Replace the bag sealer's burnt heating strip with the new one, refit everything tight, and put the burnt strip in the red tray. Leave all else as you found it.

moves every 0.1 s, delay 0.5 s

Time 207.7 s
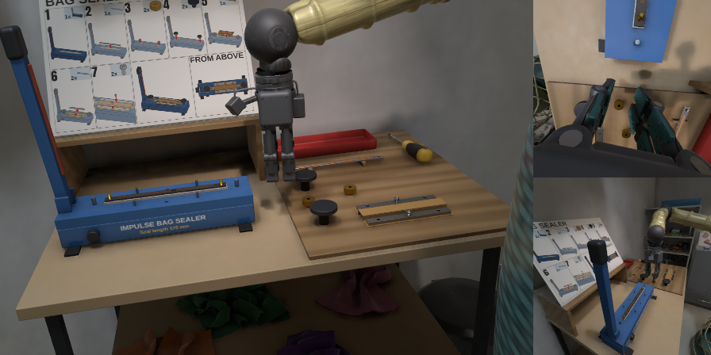C524 R501583457501600500505500600035e614504488

R446504495500493501500e450505487
R455507496500495501492e459506488
R469508498501497501500e473507492
R484506499
R495503500
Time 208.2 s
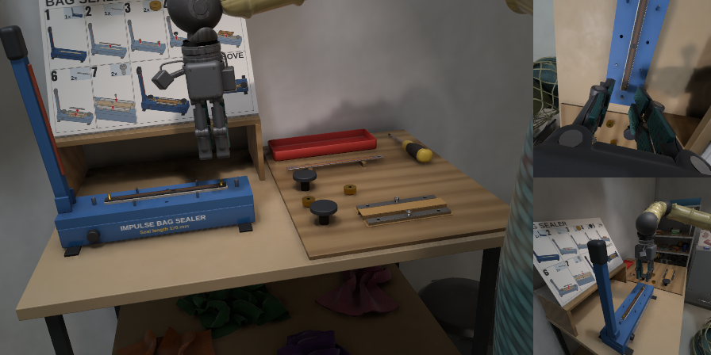C524 R471571454501600500493500600035e587498482

hold
hold
hold
hold
hold
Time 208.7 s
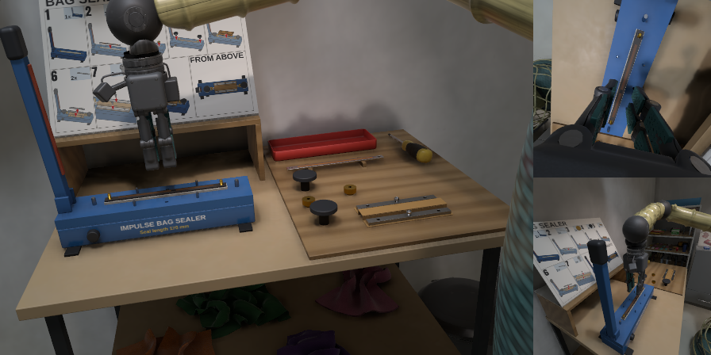C524 R451574452501600500485500599027e567501477

R500500501
hold
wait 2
R500505499500500500497
R500511499
R500518500
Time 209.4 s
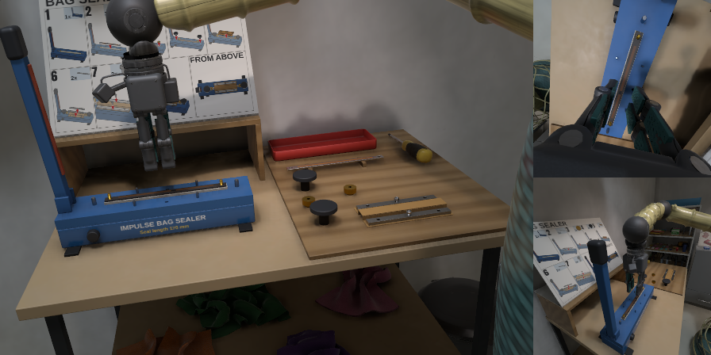C524 R450574452500600500485500599027e567501477

R500523500e499512503
R501523499e500514504
R501520499
R500514500
R500510499
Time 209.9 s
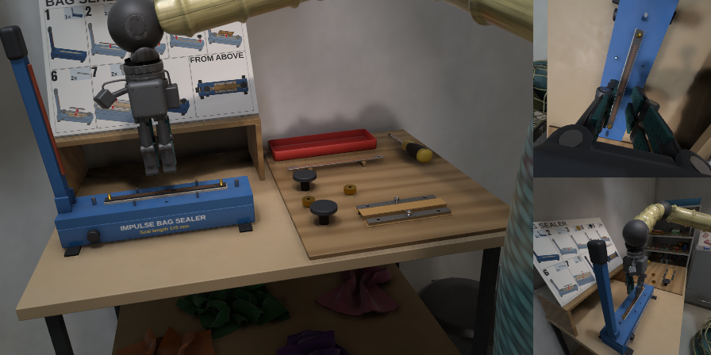C524 R450578452500600500485500599024e567501477

R500507499
R500504500
R500502500
hold
hold
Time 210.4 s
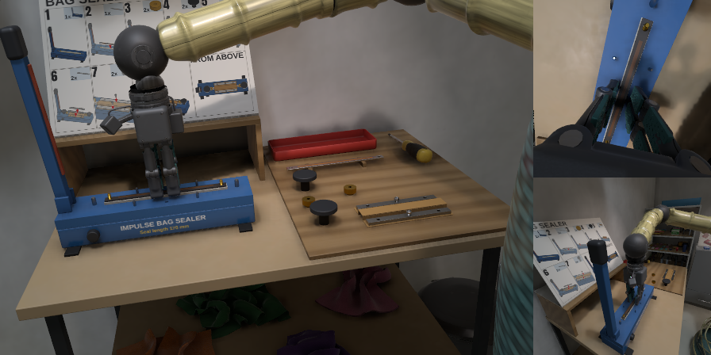C524 R451588452500600500485500599024e566507478

R500499500
R500496500
hold
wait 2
R500499500500500500476
hold
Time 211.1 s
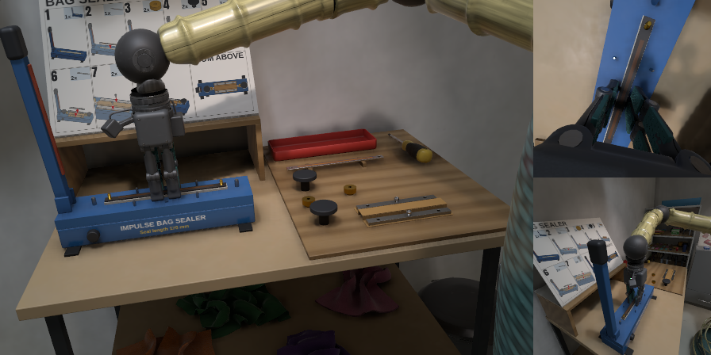C524 R451589452500600500485500599024e566507478

hold
hold
hold
hold
R499497499
R500494500
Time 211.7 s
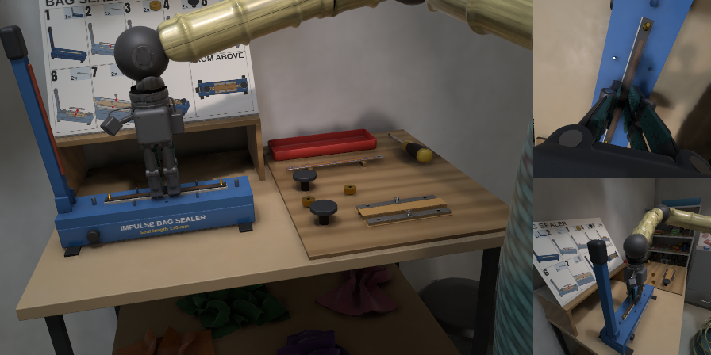C524 R451588452500600500485500599014e566506478

R501488500e502497500
R503482501e505495501
R510477504e513489502
R519474508e522488505
R532475514e535490509
R542480519e546492512
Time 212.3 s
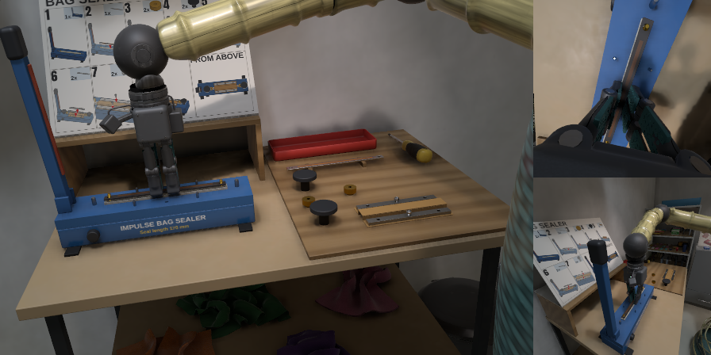C524 R451587452500600500485500599013e566506478

R549488522e551496513
R552495524e554500512
R554499524e555503510
R554500524e556505508
R554500524e556507506
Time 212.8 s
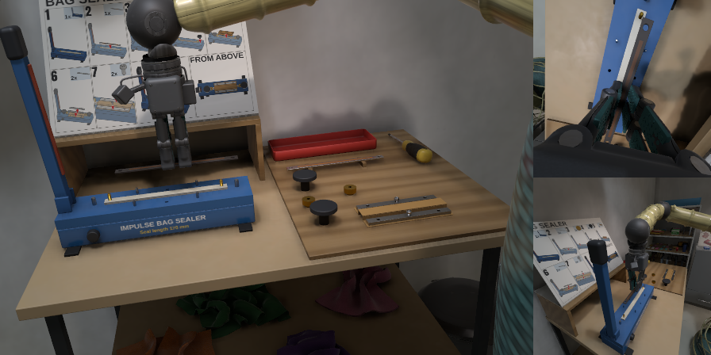C524 R459575456500600501485499599013e576501480

R554500524e557509504
R554501524500499499500e555510501
R554501525e555511498
R554500525e555513496
R550499525e550513494
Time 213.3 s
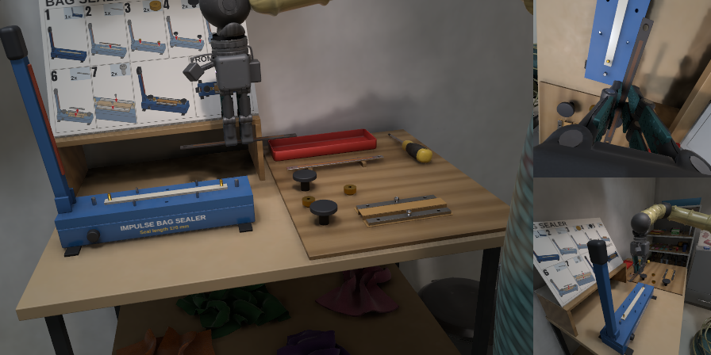C524 R487572469499600500485500599013e606501487

R541500531
R529500539
R514501547
R503504554500500499500e497504502
R498511555e488507505
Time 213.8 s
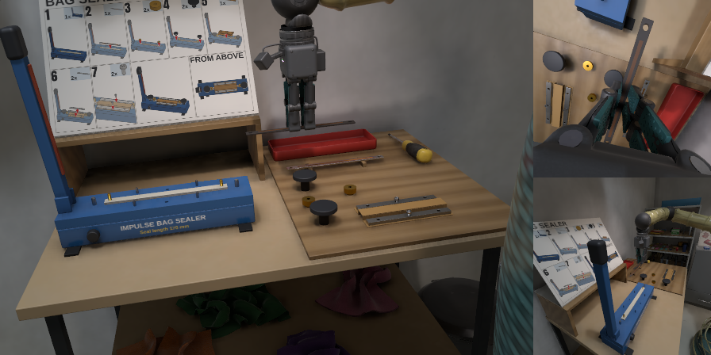C524 R517572483499600500484499599013e638507487

R497519552e487508505
R496526547e486509505
R496529541
R497525530
R498516519
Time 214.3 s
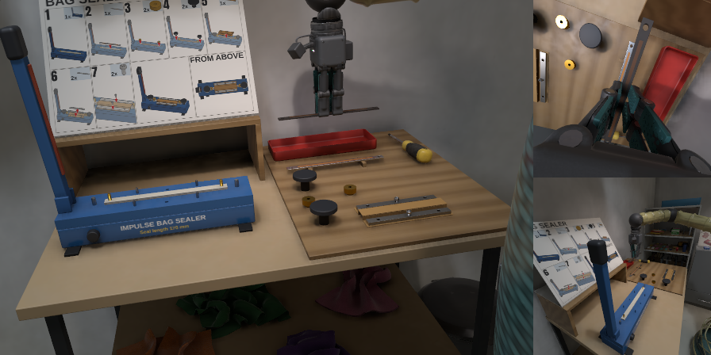C524 R530572506500600499484501599013e649511485

R498507508
hold
hold
hold
hold
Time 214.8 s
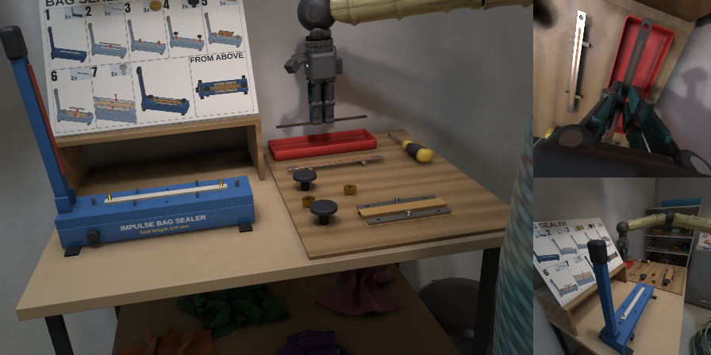C524 R529585530501600499484501599013e641516488

hold
hold
R499499499
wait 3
R499505500
R499511500
R499519500
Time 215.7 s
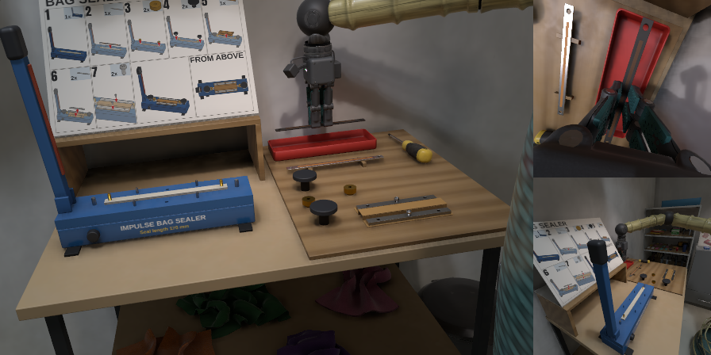C524 R529587532500600500484500599013e640516488

R499525500e498510502
R500524500e499511502
R500518500
R500511499
R500505499
R500502499
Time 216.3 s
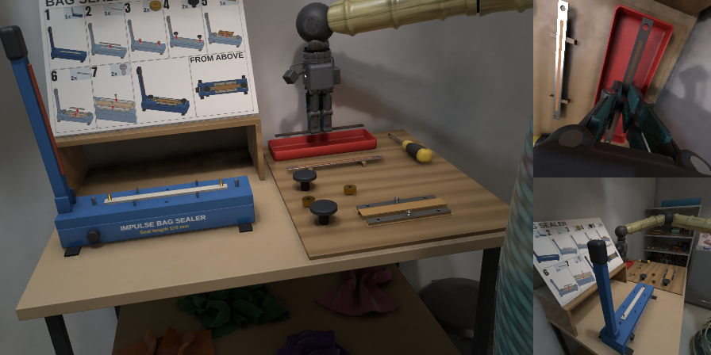C524 R528592533500600500484500599013e639517489

hold
hold
hold
hold
R499500499
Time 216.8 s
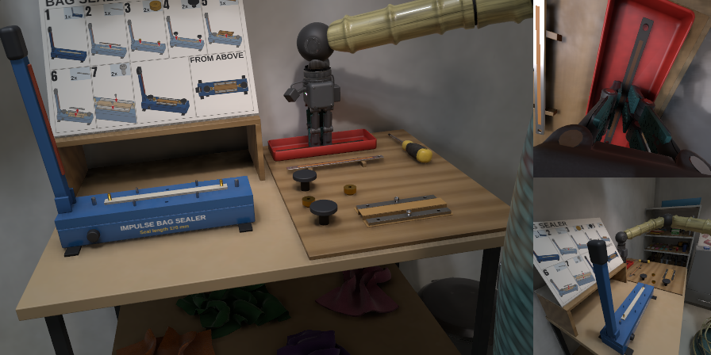C524 R528601533500600500484500599013e638521489

hold
hold
R500500500
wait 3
R500499499
R500498499500500500513
hold
hold
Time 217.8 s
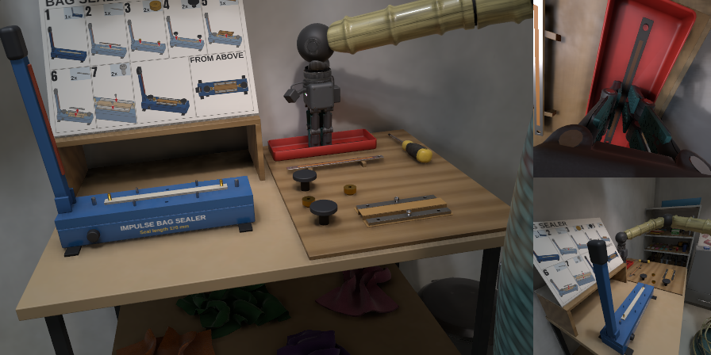C524 R528602533500600500484500599013e638521489

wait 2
R500496499
R500491499
R500484499
R500478497
R503475489e510494497
R507476480500500500506e516496496
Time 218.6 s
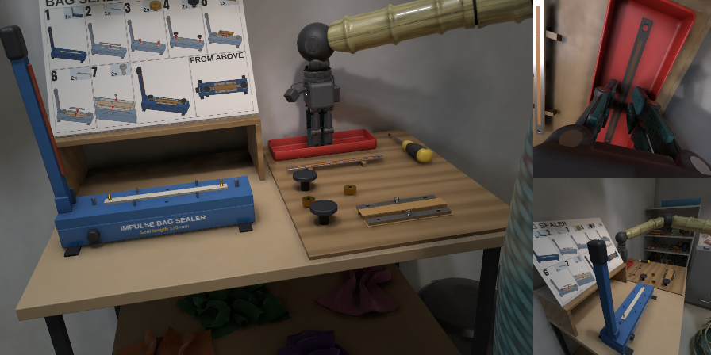C524 R528601533500600500484500599026e638521489

R512482468e523496494
R516488458e527499493
R517493454e527502493
R516497456e525502493
R512500467e517503495
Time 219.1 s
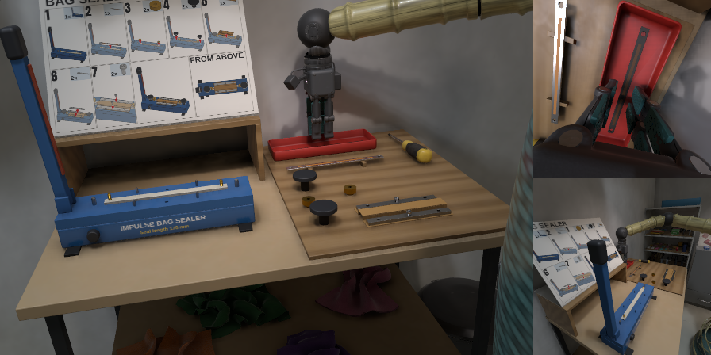C524 R529592531500600500484500599026e641518488

R507500479
R503501489
hold
hold
hold
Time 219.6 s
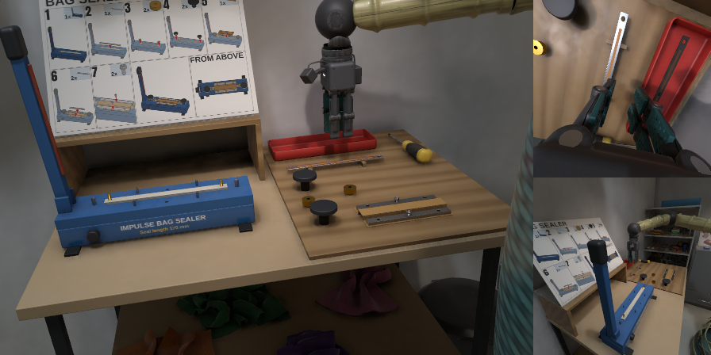C524 R537586509499600501484499599032e655517485

R496504499500499500497
R492510498
R488518497500500500500
R486523497
R489523498
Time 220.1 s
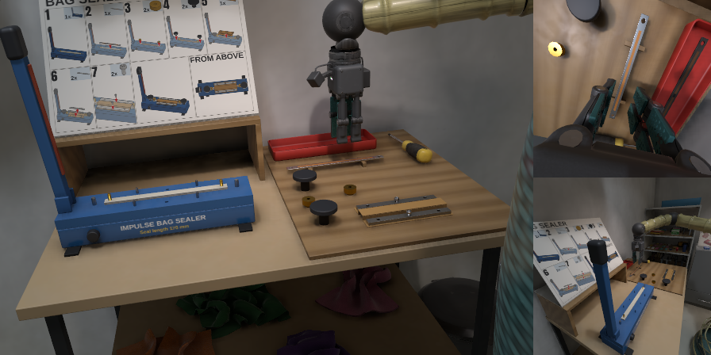C524 R539587504500600500484500599032e658518484

R494518499500500500500
R498511499
R499506499e500506501
R500503499
hold
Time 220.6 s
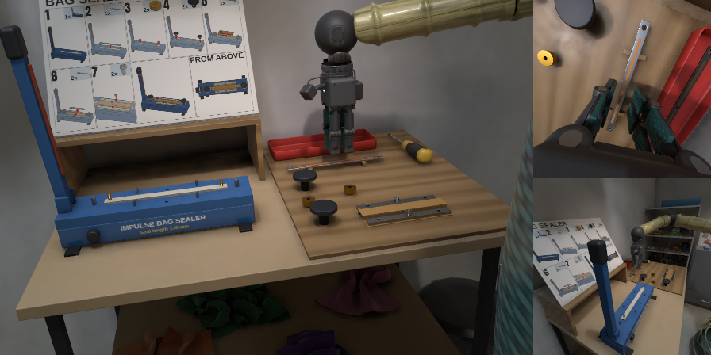C524 R535594503500600500483500599029e652518486

hold
R499499500500500500471
hold
hold
R500499499
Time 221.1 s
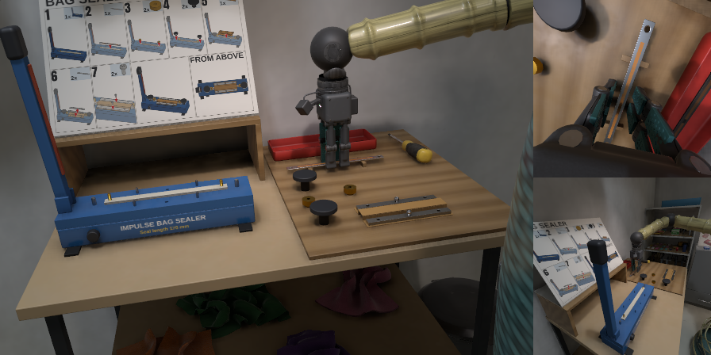C524 R533600502500600500483500599029e650521487

hold
hold
R500496499
R499491499
R496482495
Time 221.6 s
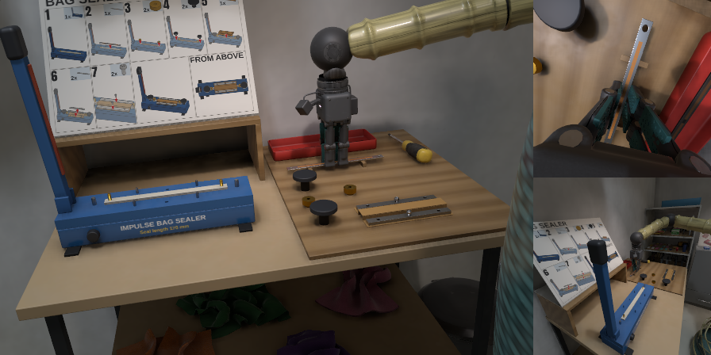C524 R533600503500600499483501599014e650521487

R491475490
R483469483
R475466476e480484502
R469467472e472483503
R464469471e467482503
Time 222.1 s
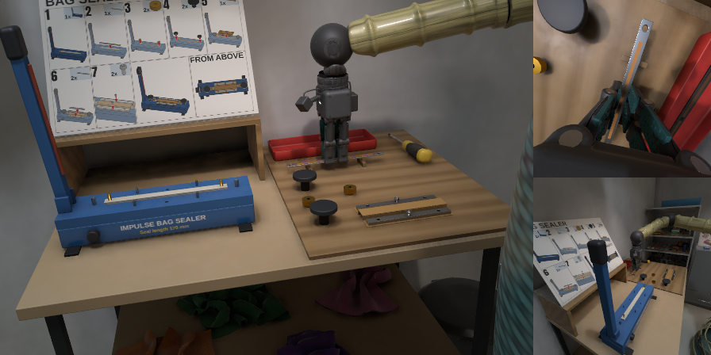C524 R533598502500600499484501599013e650520487

R459478472e460483503
R454487473e454487503
R451494474e451489502
R450498474e448490500
R449500473e448492498
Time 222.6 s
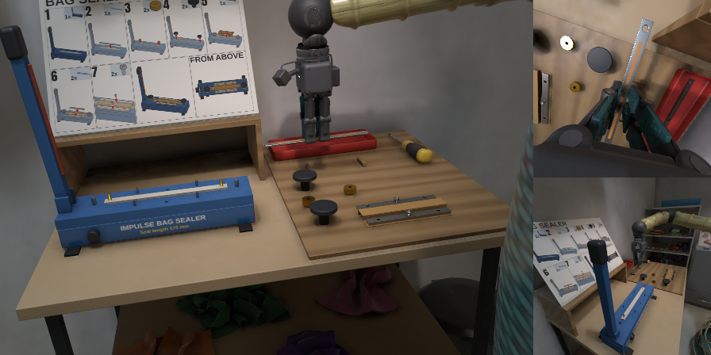C524 R520580491500600500483500599013e642512487

R449500473e448494496
R449499474e448495494
R449500474e449497492
R449501473e448497489
R450502474e449499487
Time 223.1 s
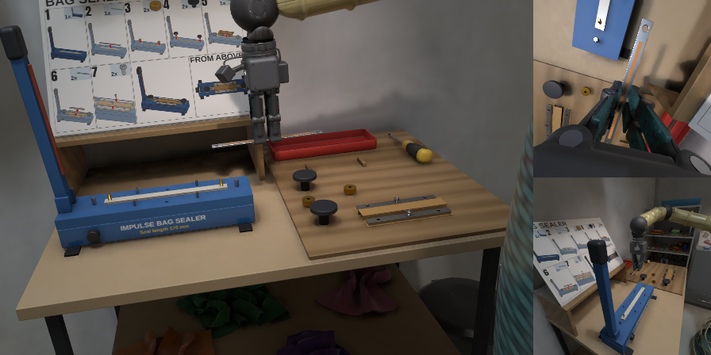C524 R495575476501600499484501599013e616504488

R455507476e454504488
R461513479e461507489
R472514486e471506491
R483511492e483505495
R493506497
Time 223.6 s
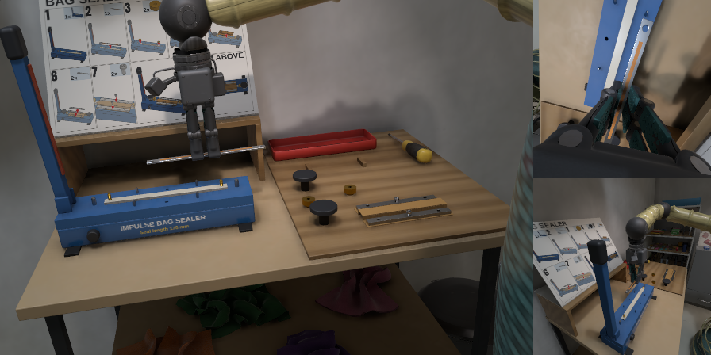C524 R466576461501600499483501599013e586502483

hold
hold
hold
hold
hold
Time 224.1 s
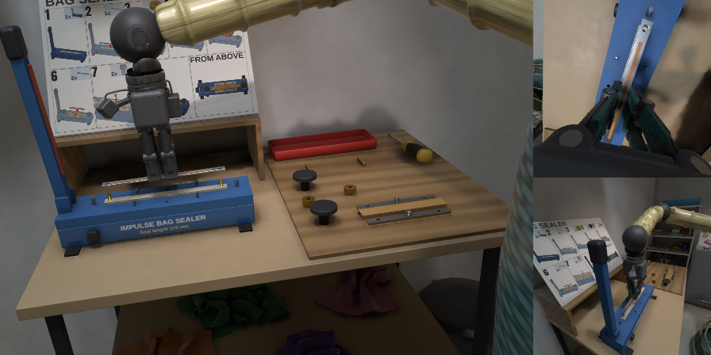C524 R450581452501600499483501599013e567504478

hold
R501500500
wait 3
R500501499501501499500
R499503499
R499506499
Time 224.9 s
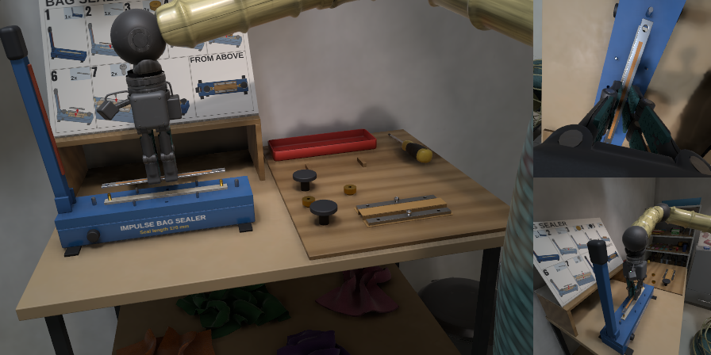C524 R451582452500600499483501599013e566504478

R499509499500500499500
R500509500
R500508500
R500507499
R499507500501500500500e499507501
R500506500e499506501
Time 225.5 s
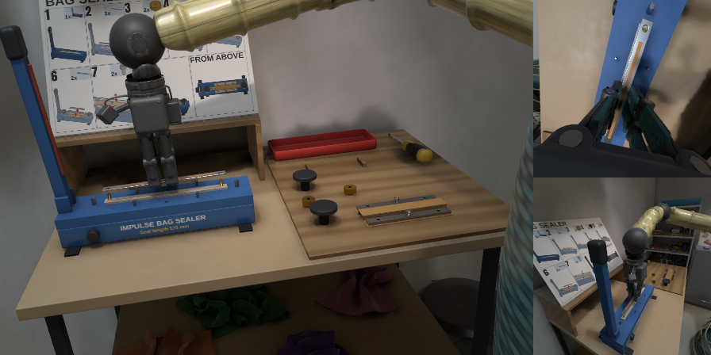C524 R450584452501600500484500599013e566504477

R500504500
hold
hold
R500501500
R500500500500500499511
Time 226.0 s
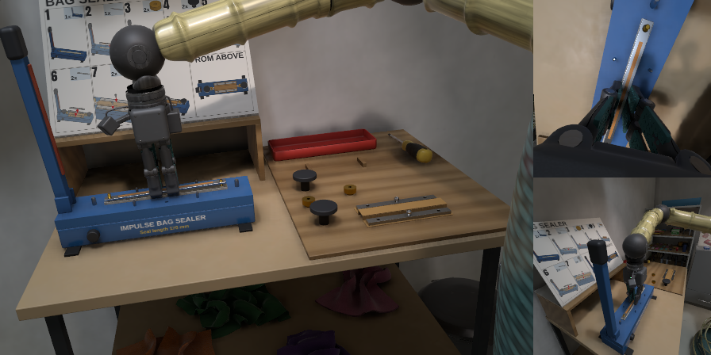C524 R450588452502600501485500599013e564507477

hold
R500500499500500500500
R500499499
R500498500
R500496500
R501491500
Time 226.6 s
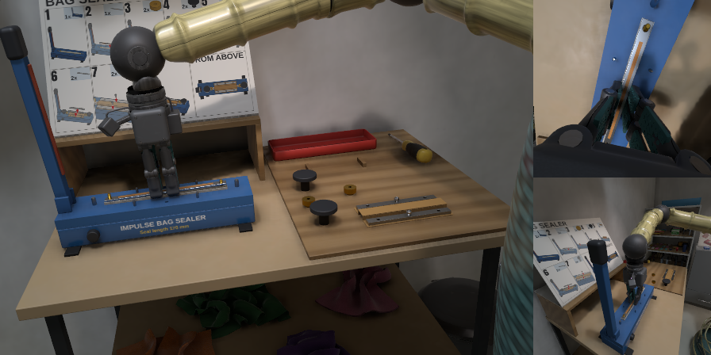C524 R450588452502600500485500599017e564507477

R505483500
R510476500e512489502
R522472501e524488506
R535473502e536486509
R546479503e545488511
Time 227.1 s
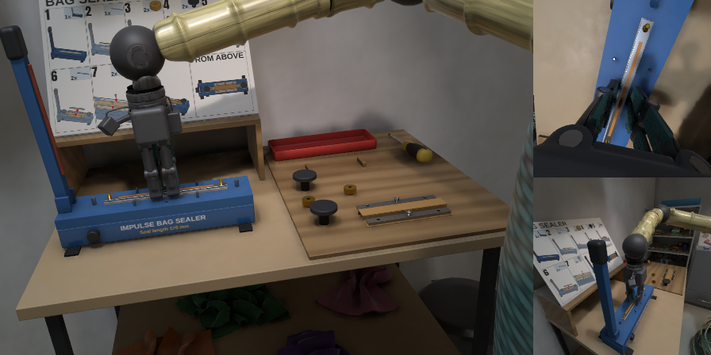C524 R450587452502600500485500599024e564506477

R551487504500500500500e551493512
R554496504e554499512
R556503504499500500512e555503511
R554512504e553508510
R550520504e548512508
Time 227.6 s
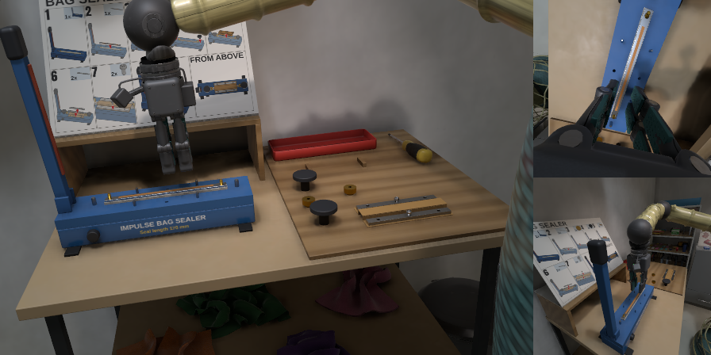C524 R460575453502600501485500599024e575500480

R545528503e543516507
R539530502499500500500
R528523502
R517514501
R508507500
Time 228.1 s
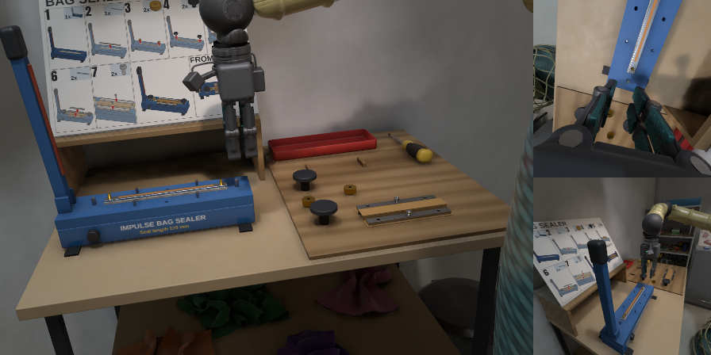C524 R489574455500600501485499599037e604500486

hold
hold
hold
hold
hold
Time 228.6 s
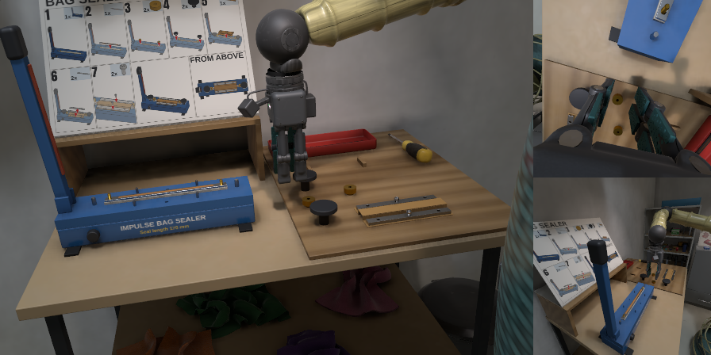C524 R508587457499600500485500599036e622507488

R499499499
hold
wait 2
R502503500
R505507500
R510513501
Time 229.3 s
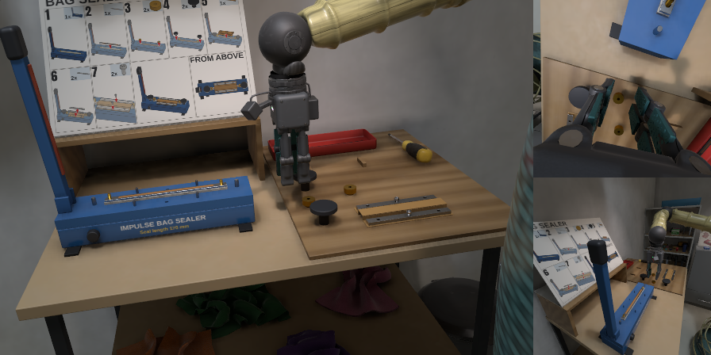C524 R508587457500600500485500599036e622507488

R513518501e512512502
R512520501
R509519501
R505515500
R502512500
R500509500
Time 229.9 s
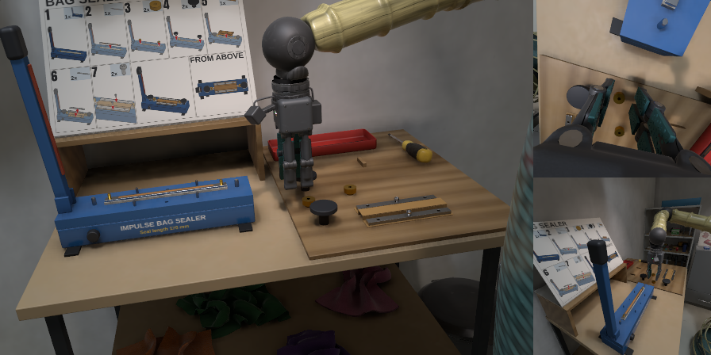C524 R510590457500600500485500599036e624508489

R500505500
R500502499
R500500499
hold
R500499500501500500464
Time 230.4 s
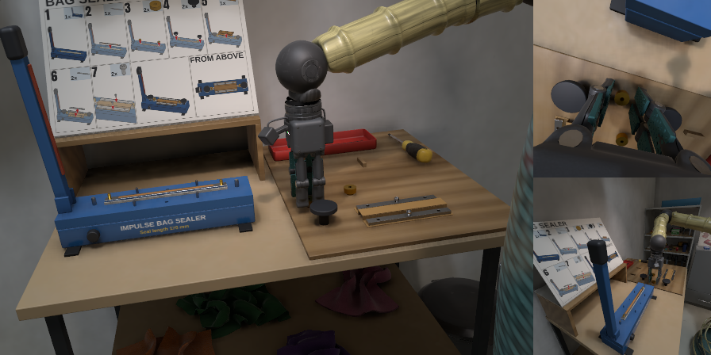C524 R515600458500600500485500599036e627513489

hold
R499500499500500500500
hold
R500500500
hold
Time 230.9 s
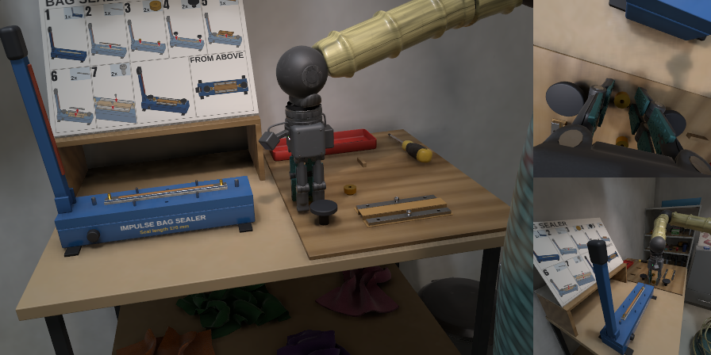C524 R515601458500600500485500599036e627513490

hold
hold
R500496499
R499491499500499500500e501500500
R496483499500493500500e499496499
R493477500500485500500e495492498
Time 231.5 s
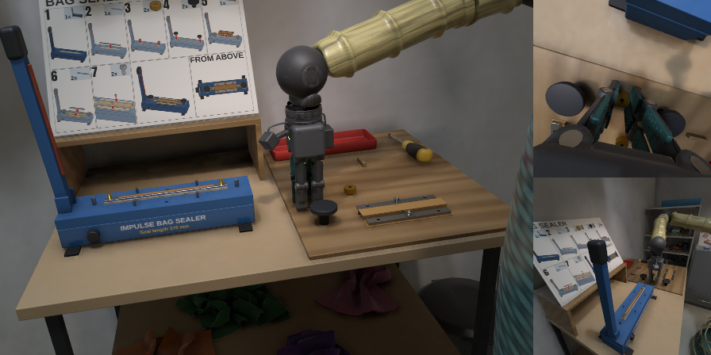C524 R515601458500600500485500599020e627513490

R487471499500474499500e491490499
R481469499500463499500e485489499
R477469499500457499500e481490499
R476469498500454500500e480490498
R476471498500453500500e480490498
R476474499500452500500e479492498
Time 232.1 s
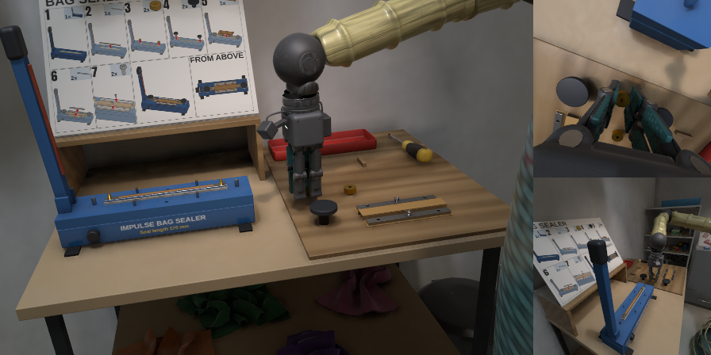C524 R513594458500600500473500596020e626511489

R475481499500452500500e478497499
R476489499500453500500e478502500
R477496499500453500500e478504500
R476501499500452500500e477506500
R476507498500452500500e476509500
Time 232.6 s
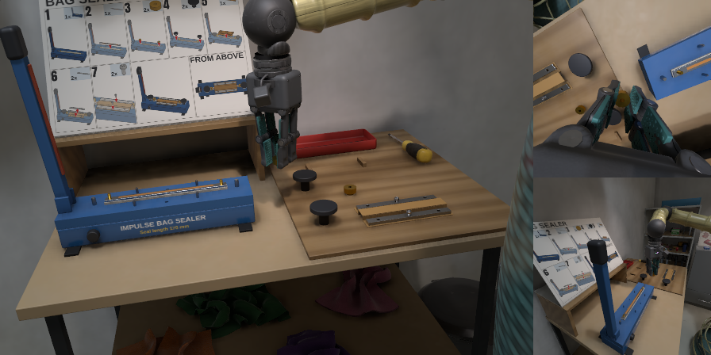C524 R501577457500600500412500547020e616505488

R476512498500452500500e476512500
R478515499500455500500e478513500
R480516499500459500500e481513500
R484512499500469501500e487510500
R490508499500480501500
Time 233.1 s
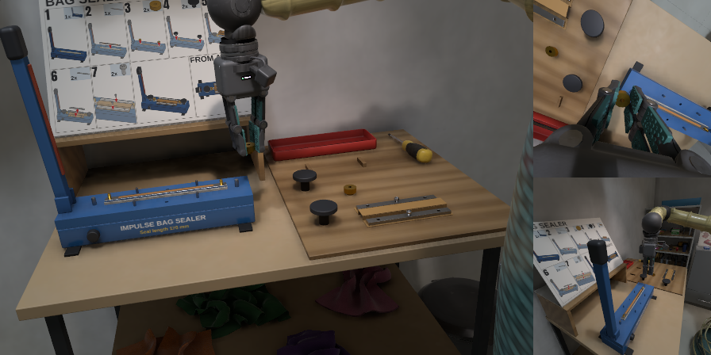C524 R488572457500600500409500459020e604506488

R496503500500491500500
hold
hold
R500500499
hold
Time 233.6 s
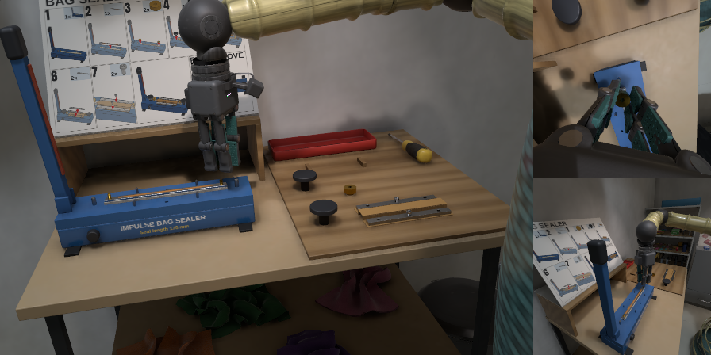C524 R476580456500600500466500406020e592512487

hold
R500501499
R500503499
R501506499
R501507499
R500507499
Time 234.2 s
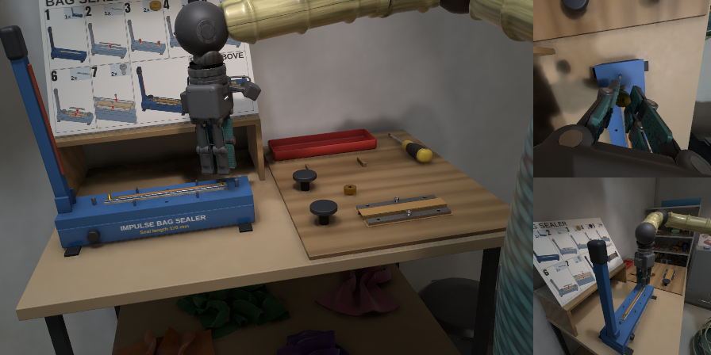C524 R475581456500600500473500404020e591513487

R500506500
R500506500
R500507500500499500500
hold
hold
